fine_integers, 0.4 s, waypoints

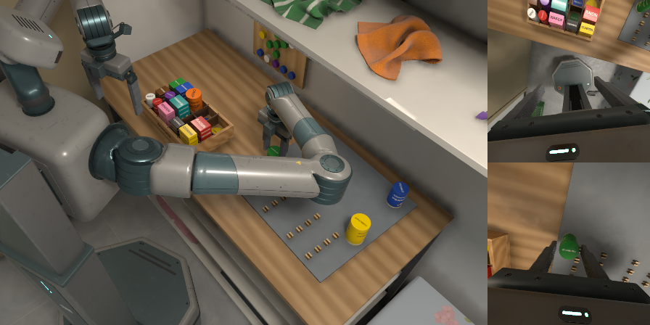R 521 -388 83, 0 0 -100, -34 -94 0, 62. L 284 10 339, 0 0 -100, 0 -100 0, 128. Base. Camera -333 -711 1177, 55 28 -79, 46 -89 0
52104,-38773,8263,-30908,5456,3,6156,28420,1029,33883,-31394,-2,35,12800,0,0,0

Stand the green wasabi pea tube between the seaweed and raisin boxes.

52049,-38792,8227,-30967,5466,-74,4356,28391,1037,33888,-31411,-1,33,12800,6,0,1
